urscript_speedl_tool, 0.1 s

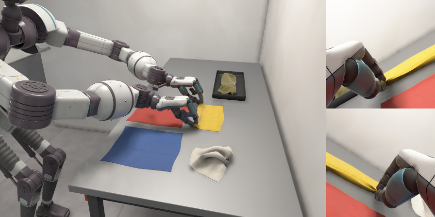R 126 549 986, 59 79 -14, 77 -61 -19, 0, tips 22 48 152, 25 67 154, 9 55 79. L 179 548 1201, 59 79 -16, -76 62 19, 0, tips 22 -51 151, 28 -66 154, 9 -56 79. Base. Camera 1435, 0 44 90, 100 0 0

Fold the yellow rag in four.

speedl(in_tool([0.001, 0.008, 0.006, 0.00, 0.00, 0.00]), a=5) # right
rq_move(255) # right
set_thumb([0.000, 0.000, 0.000]) # right
set_index([0.000, 0.000, 0.000]) # right
set_middle([0.000, 0.000, 0.000]) # right
speedl(in_tool([0.004, -0.015, 0.006, 0.00, 0.00, 0.00]), a=5) # left
rq_move(255) # left
set_thumb([0.000, 0.000, 0.000]) # left
set_index([0.000, 0.000, 0.000]) # left
set_middle([0.000, 0.000, 0.000]) # left
set_base([0.000, 0.000, 0.00])
